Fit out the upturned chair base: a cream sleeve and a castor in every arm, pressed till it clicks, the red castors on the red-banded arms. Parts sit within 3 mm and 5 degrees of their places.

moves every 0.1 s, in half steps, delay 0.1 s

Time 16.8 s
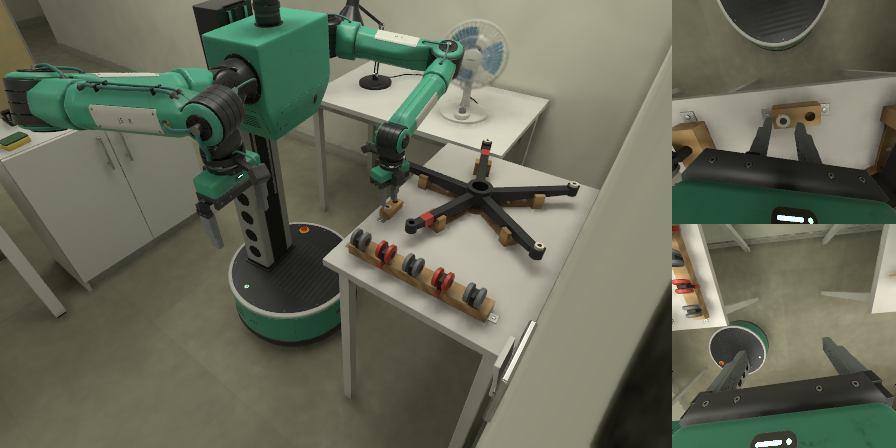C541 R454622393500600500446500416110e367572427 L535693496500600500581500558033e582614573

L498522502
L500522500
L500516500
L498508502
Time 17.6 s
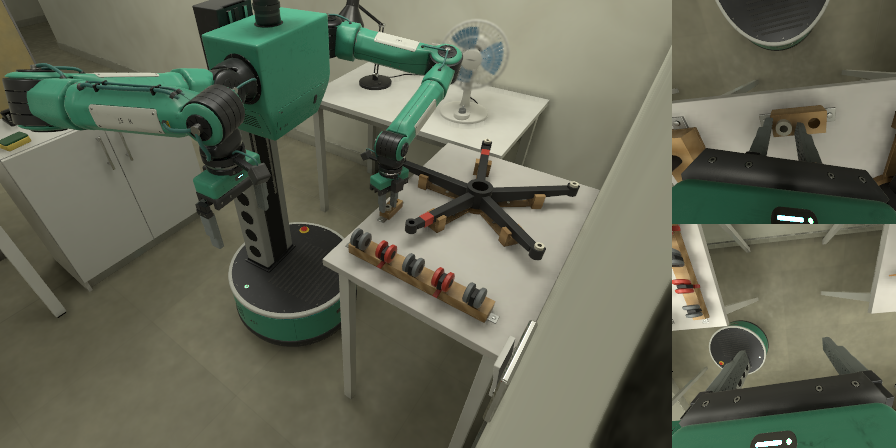C541 R454622393500600500446500416110e367572427 L535698496500600500581500558021e581617573

hold
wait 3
L498494502
L498488502
L498476502
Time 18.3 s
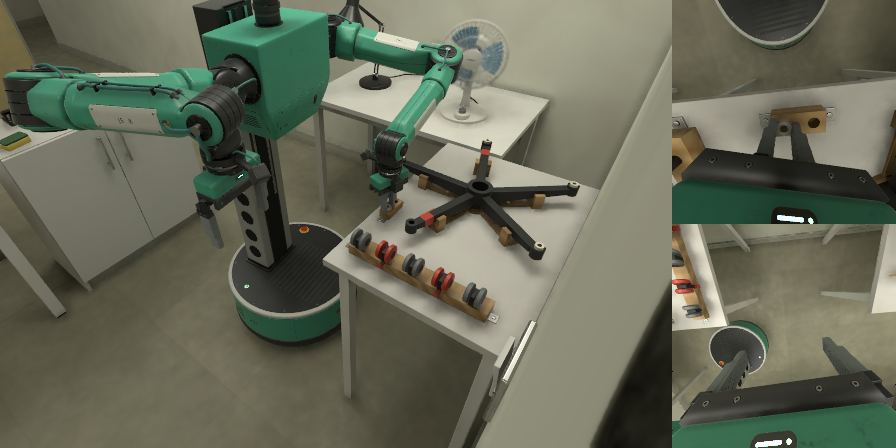C541 R454622393500600500446500416110e367572427 L535698496501600500581500558021e581617572

L500466502500498502500
L500460502500490502500
L500458502502482502500
L502458498503476503500
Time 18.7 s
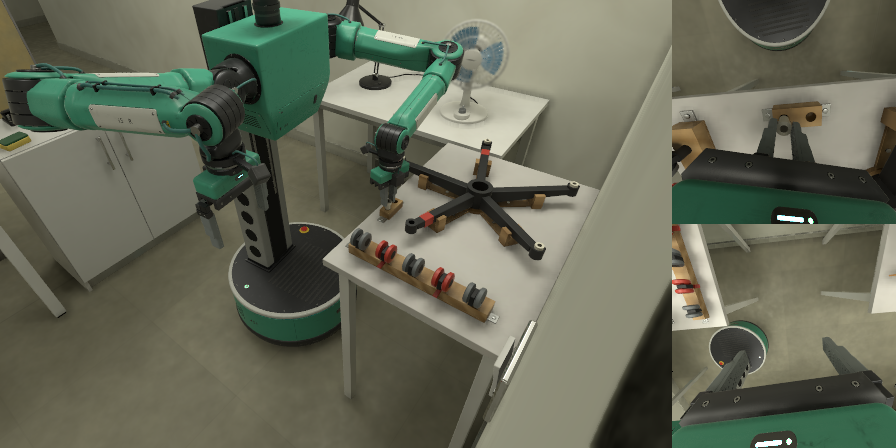C541 R454622393500600500446500416110e367572427 L535691496500600500579500561021e582614573

L503460493503474503500
L504466491503474503500
L505470487502476502500
L508474482502476502500
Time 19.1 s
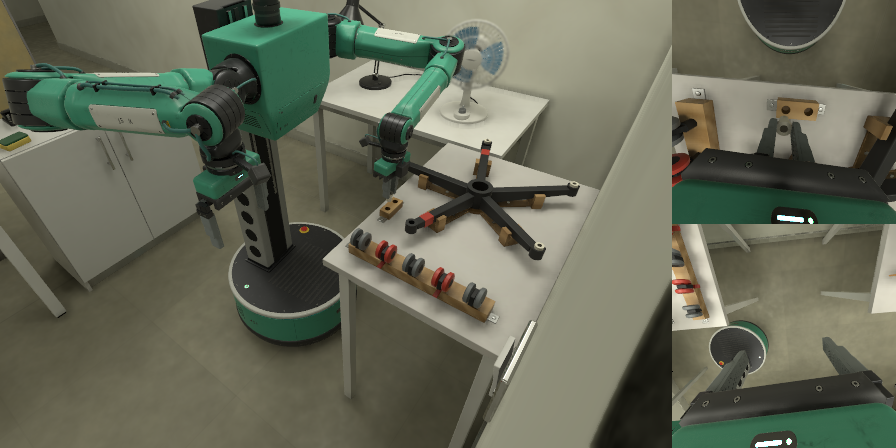C541 R454622393500600500446500416110e367572427 L535683494497600502565500576021e581610572

L507476478503476503500
L511482475503476503500
L512486473501476504500
L515490466501472504500
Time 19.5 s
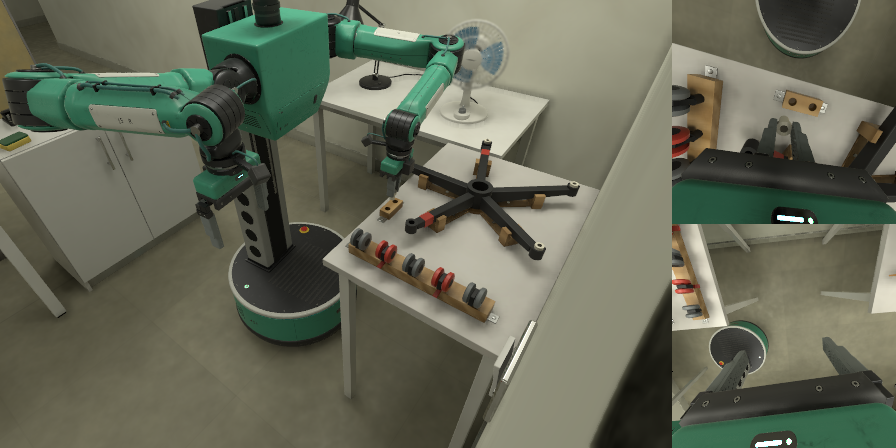C541 R454622393500600500446500416110e367572427 L537679489495600504552500585021e581609570

L514494462501470504500
L515498458501466504500
L519500457501464504500
L517500457499466504500
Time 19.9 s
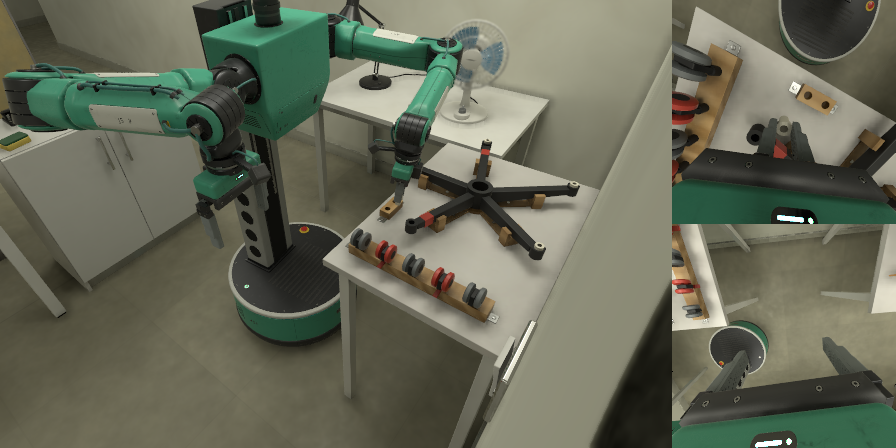C541 R454622393500600500446500416110e367572427 L541677479490599503528500596021e577610564

L516498462499470504500
L515498466499476504500
L513498468500480502500
L509498475500488500500
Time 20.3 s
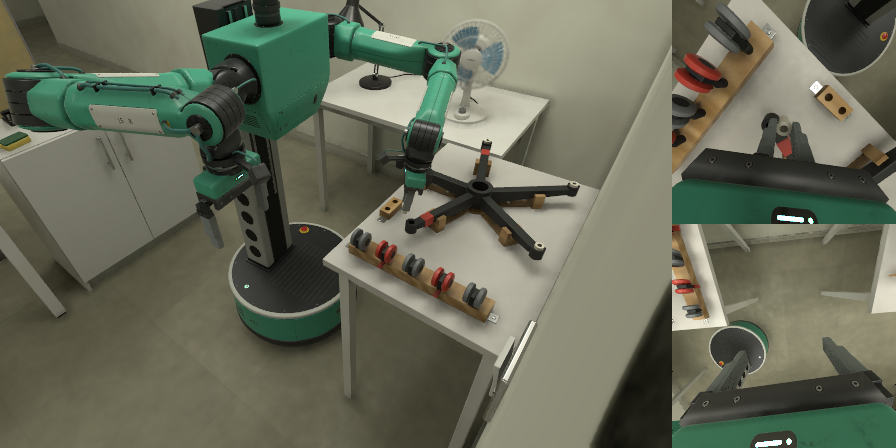C541 R454622393500600500446500416110e367572427 L545678471487599501507500600021e575612559

L507498484498496500500
hold
L500498500
hold
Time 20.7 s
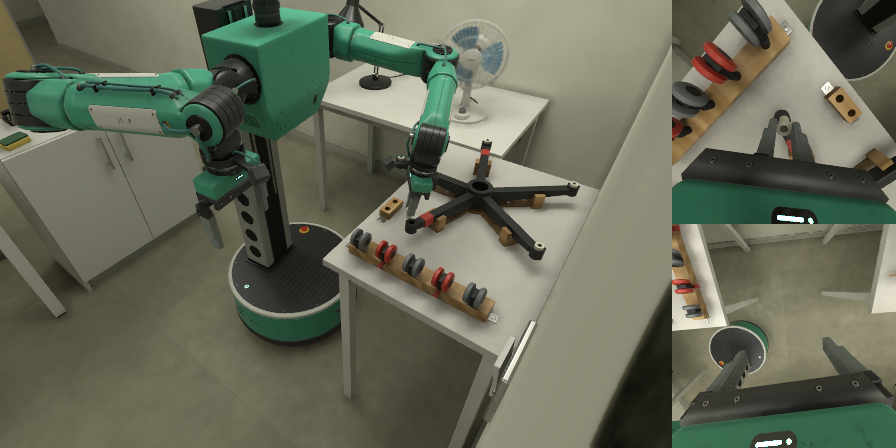C541 R454622393500600500446500416110e367572427 L546678467486599500503500600021e574612558

hold
hold
hold
hold
L507506503501500514500
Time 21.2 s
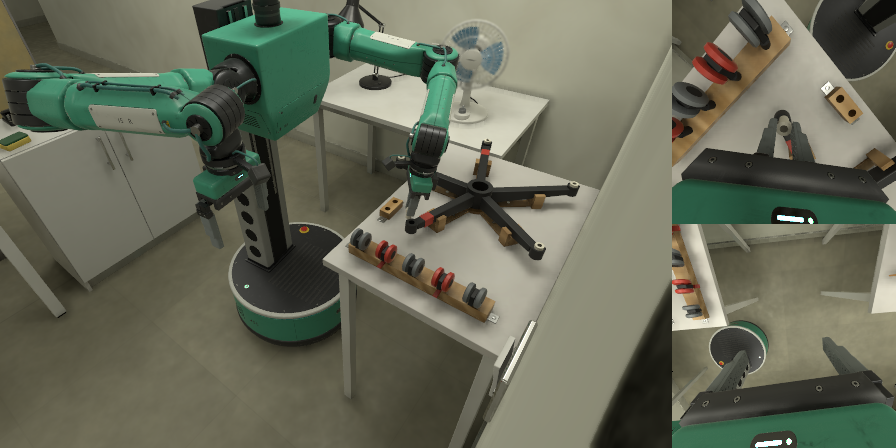C541 R454622393500600500446500416110e367572427 L546678467486599500504501600021e574612558

L515514501502500528500
L515520503501500524500
L511518502498500511500
L509512502498498502500
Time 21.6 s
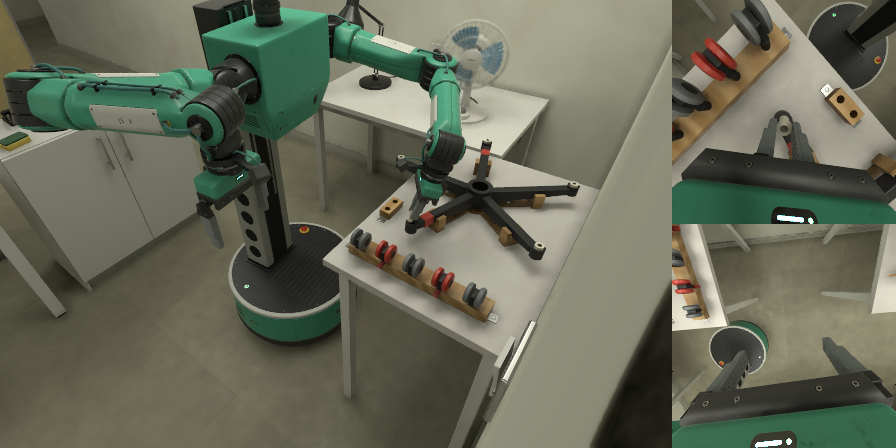C541 R454622393500600500446500416110e367572427 L548681467472596501504500600021e574617559

L509506502500498498500
L503504503499500486500
L498504502500500471500
L497504503500500465500
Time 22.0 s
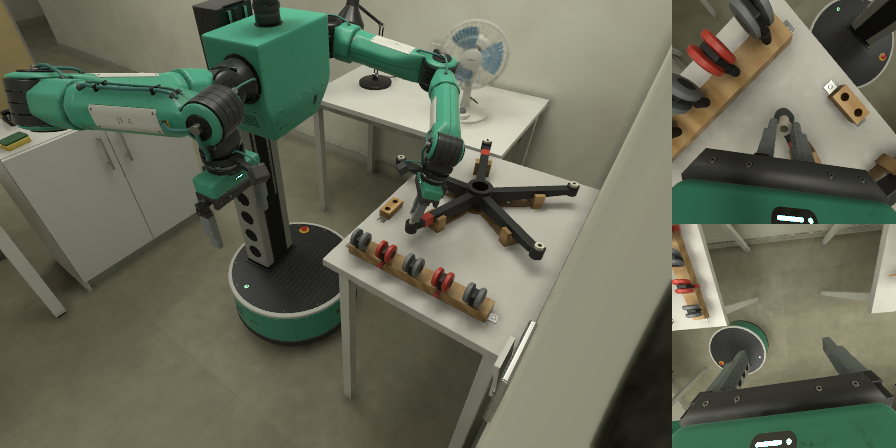C541 R454622393500600500446500416110e367572427 L549683467478597500503501600020e574618559

L495502503499500467500
L495502503499500476500e492474483
L495502503498500484500
hold
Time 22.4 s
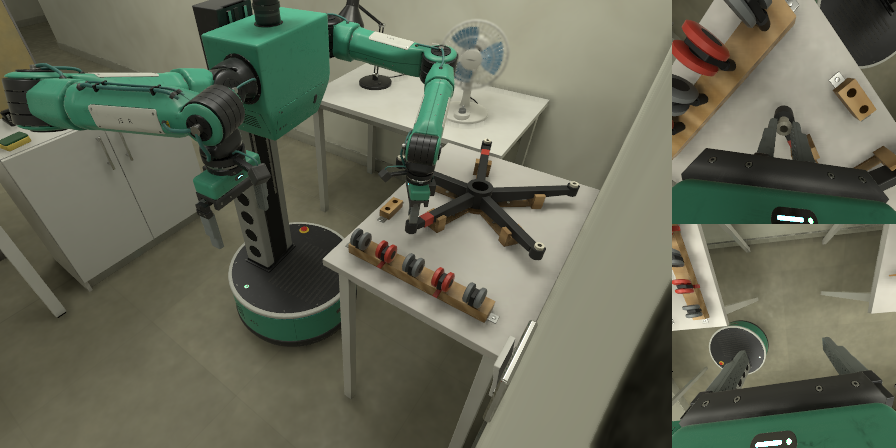C541 R454622393500600500446500416110e367572427 L548684467500600500503500600020e573611555

hold
L498498502
hold
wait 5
L497510503
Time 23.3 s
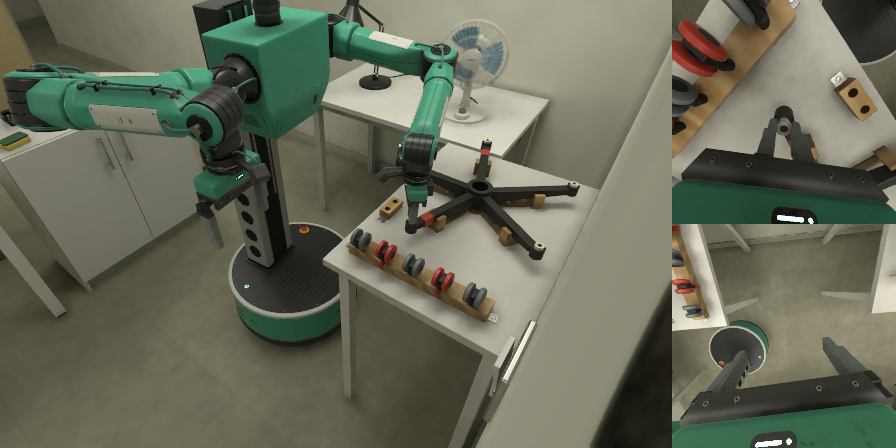C541 R454622393500600500446500416110e367572427 L548684467501600500503500600020e572611555

L497518503
L498520502
L500514502500500500500
L498508502
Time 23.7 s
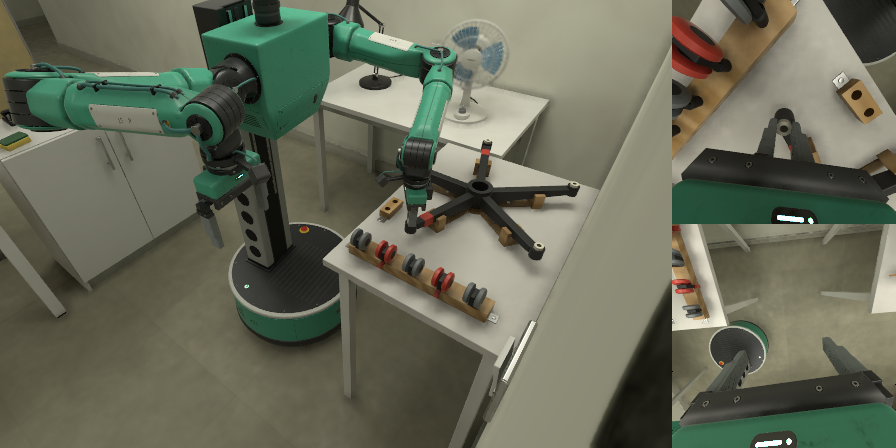C541 R454622394500600500446500416110e367572427 L548687467501600500503500600020e572612555

hold
hold
hold
L498508502500500500513
hold
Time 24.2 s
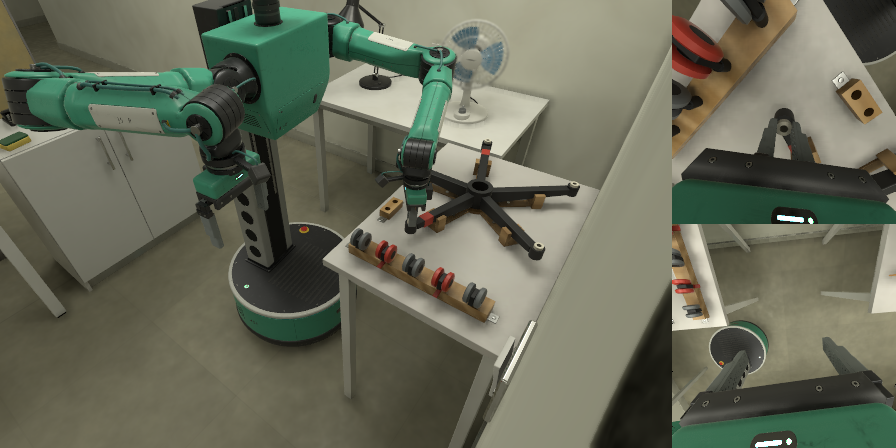C541 R454622394500600500446500416110e367572427 L548687467501600500503500600020e572612555

hold
hold
hold
L499502506
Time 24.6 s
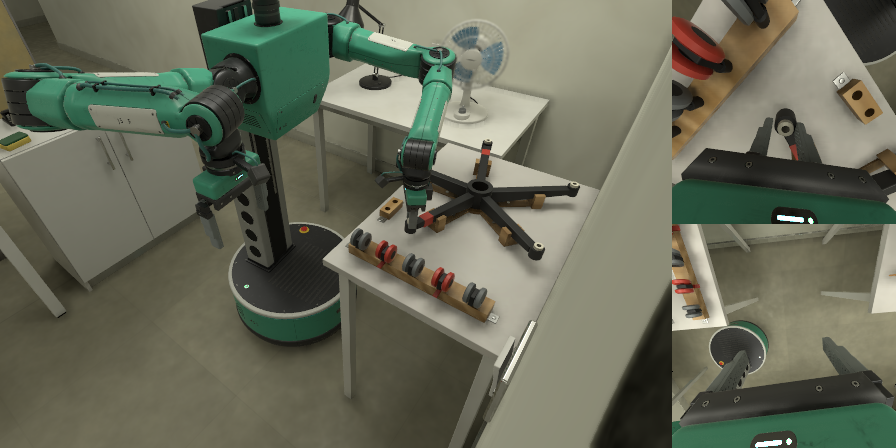C541 R454622393500600500446500416110e367572427 L548687467501600500503500600033e572612554

L499494506
L499480504500496500500
L497466503500490498500
L492464500500486498500
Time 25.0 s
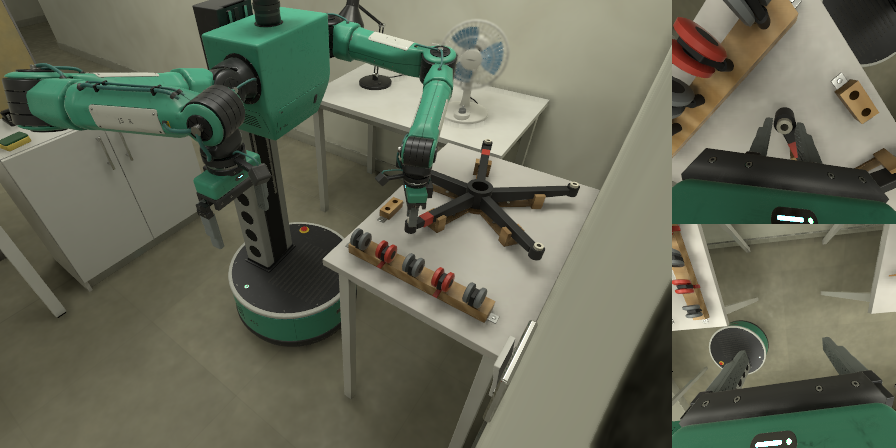C541 R454622393500600500446500416110e367572427 L548684467501600500500500600033e572610555

L485468497500482498523
L478474493500478500500
L471478490500474500500
L464484488500470498500
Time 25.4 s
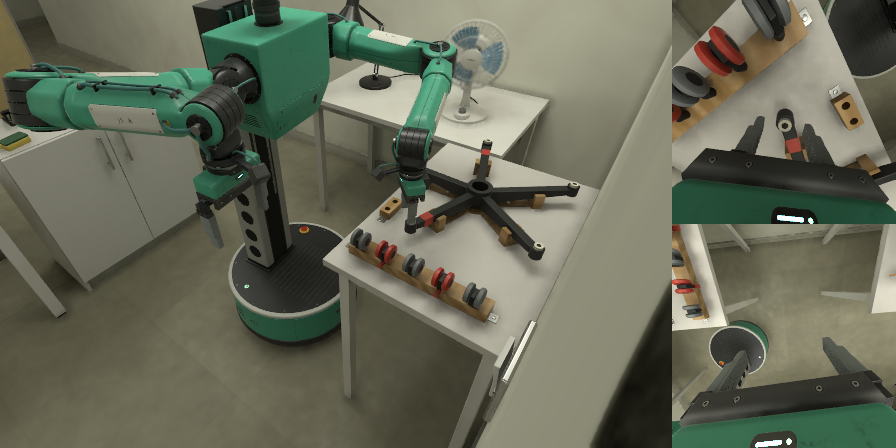C541 R454622393500600500446500416110e367572427 L544679465502600500486500599056e571608553

L456488485500468498500
L451492482502466498500
L450494480502466498500
L451496482500464498500
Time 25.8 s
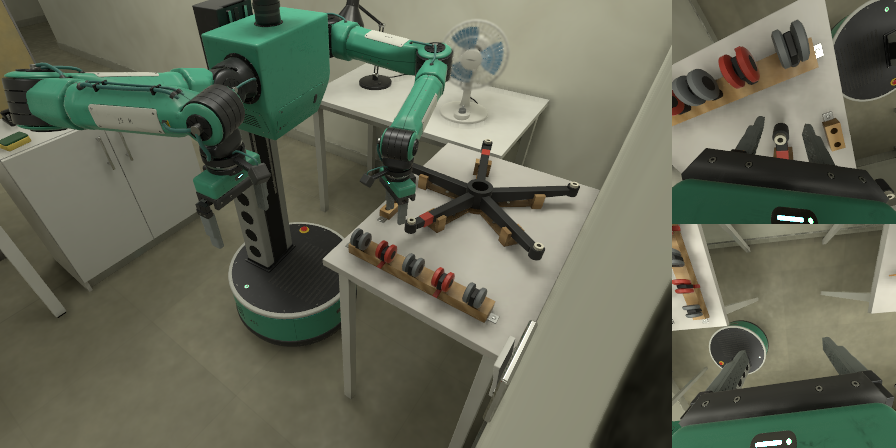C541 R454622393500600500446500416110e367572427 L533676461503600502459500591056e565606545

L451498482500464498500
L451500482502466498500
L451500482502466500500
L453500484500468500500
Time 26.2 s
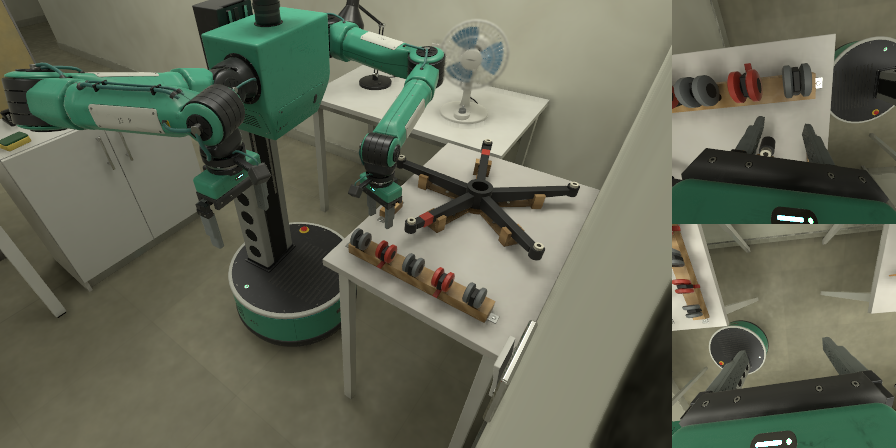C541 R454622393500600500446500416110e367572427 L524677457504600503439500579056e560607540

L458500485500470498500
L462502488500476498500
L465502490500482500500
L473500492500490500500
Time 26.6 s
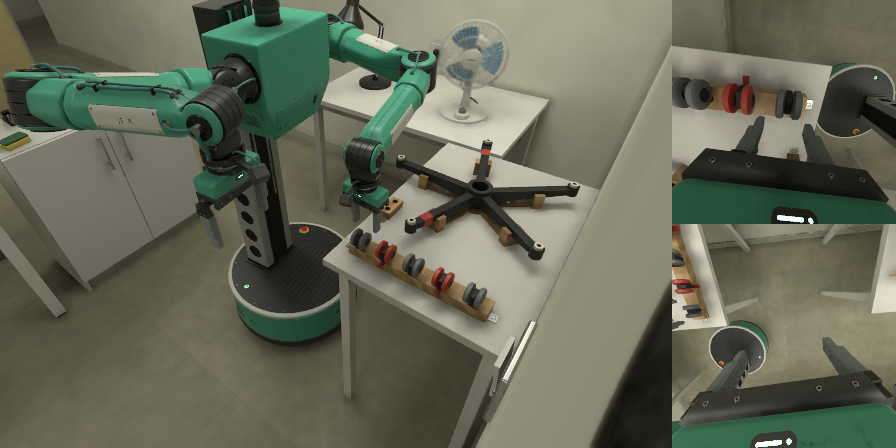C541 R454622393500600500446500416110e367572427 L515677453504600504424500565056e554607534

L480498494500496500500
hold
hold
L501498504500500500500
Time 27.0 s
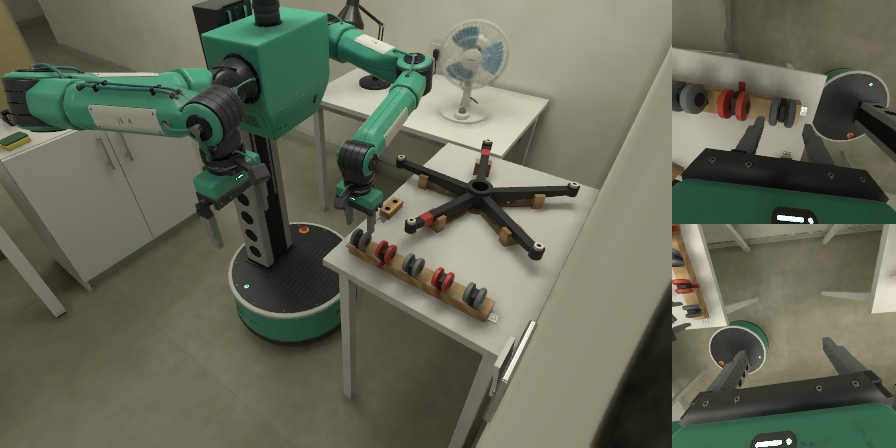C541 R454622393500600500446500416110e367572427 L512677452504600505422500562056e551608531

L498498502
hold
hold
hold
hold
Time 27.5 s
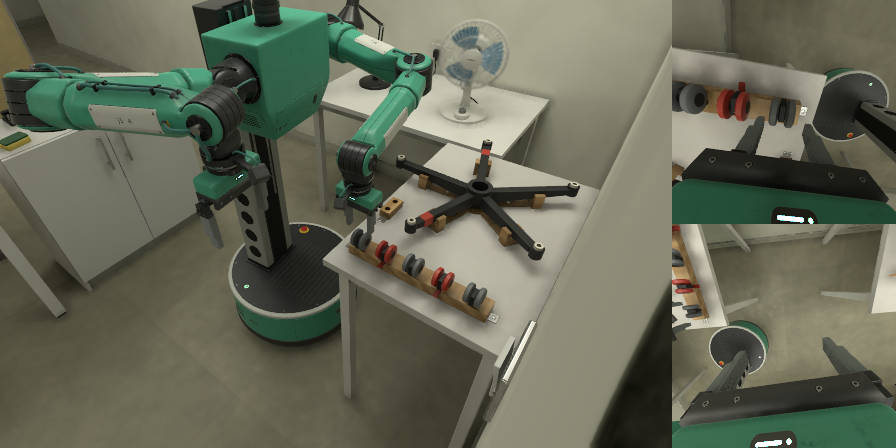C541 R454622393500600500446500416110e367572427 L512677452504600505422500562056e551608531

hold
L501498504
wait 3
L502508502
L504520501
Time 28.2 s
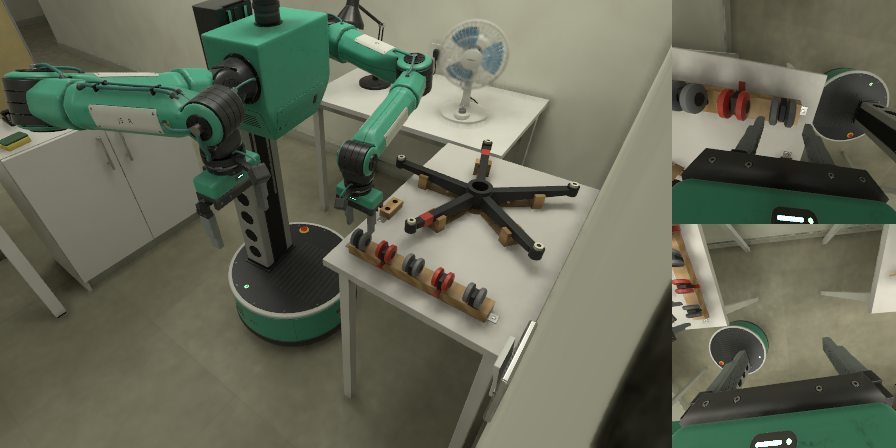C541 R454622393500600500446500416110e367572427 L512677452504600505422500562056e551608532

L505540503500498500500
L505556503
L503558503500498500500
L501550506
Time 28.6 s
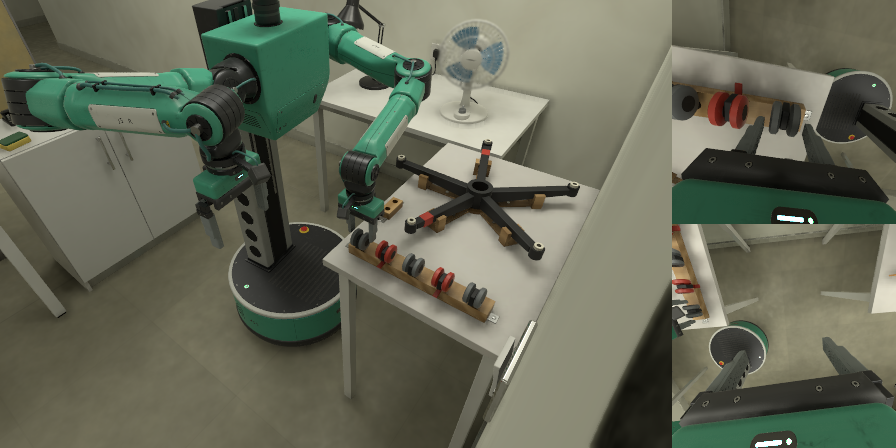C541 R454622393500600500446500416110e367572427 L513688452504600505421500562056e550614531

L501534506
L501518504
hold
hold
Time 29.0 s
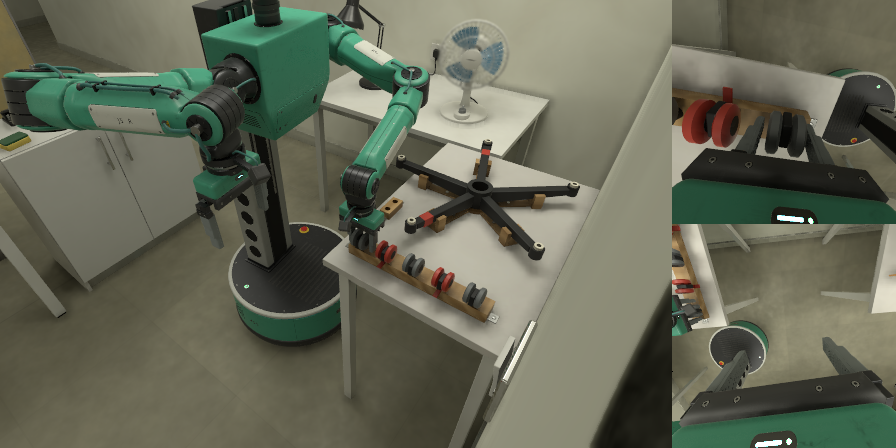C541 R454622393500600500446500416110e367572427 L513694452504600505421500561056e549617531

L500498502500500500473
hold
hold
hold
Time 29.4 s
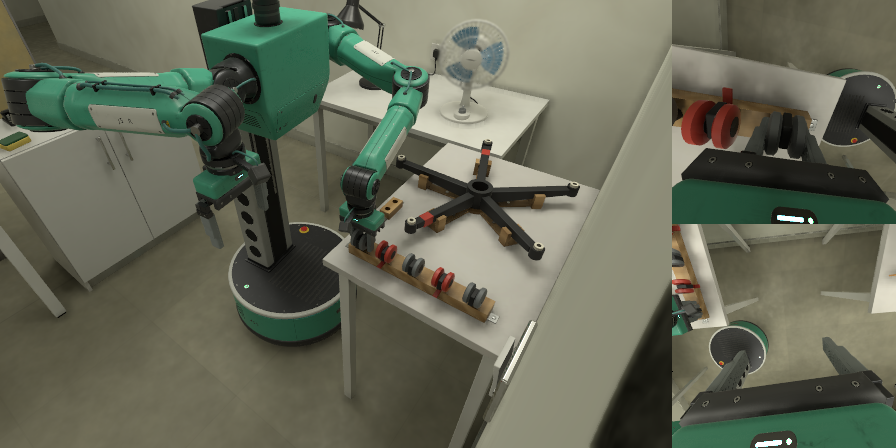C541 R454622393500600500446500416110e367572427 L513694452504600506421500561040e549617531

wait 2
L498492502
L498486502
L498476502
L498464502
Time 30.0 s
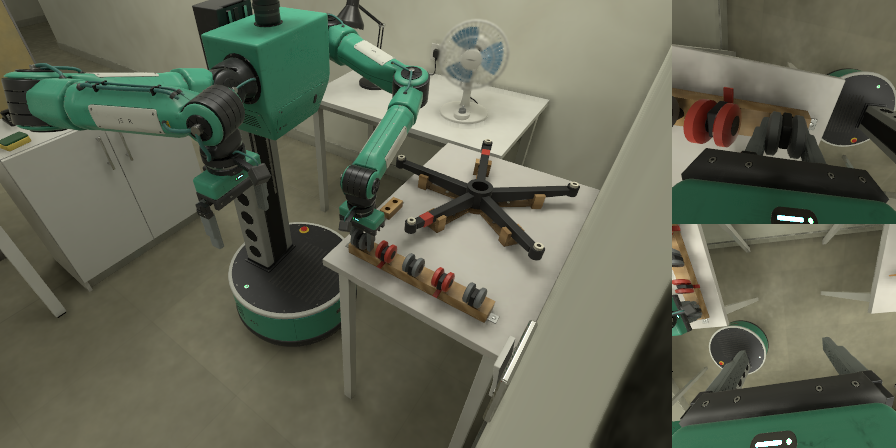C541 R454622393500600500446500416110e367572427 L513693452504600506421500561040e549617531

L498446502
L497432503
L501434512
L501444522e518504514
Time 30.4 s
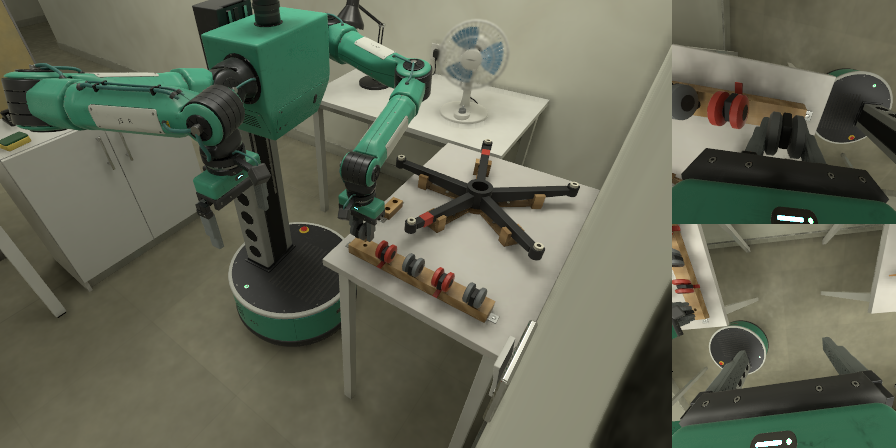C541 R454622393500600500446500416110e367572427 L513681452504600505421500561040e552609532

L506448527e518572525
L516458545500500500500e517626539
L530468571498500500500e519634555
L535482591e521618567
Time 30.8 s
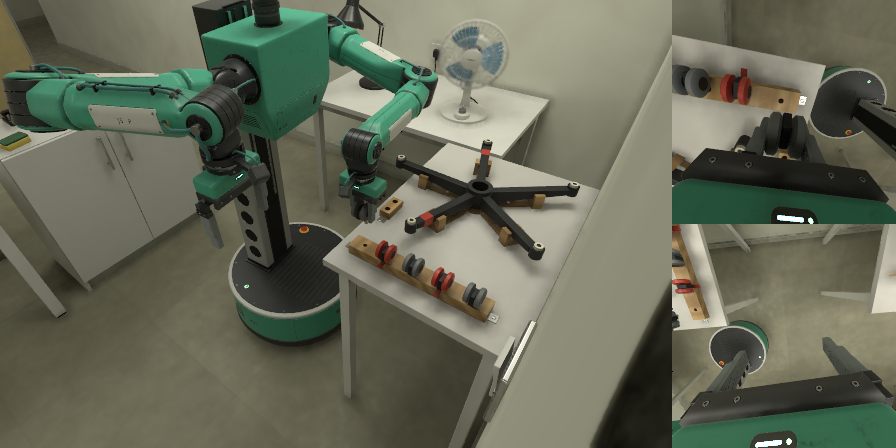C541 R454622393500600500446500416110e367572427 L515672458504600505421500562040e556623538

L537494598e523596573
L535504601500498500500e524578577
L535504601e526562580
L537506600498500502500e532542585
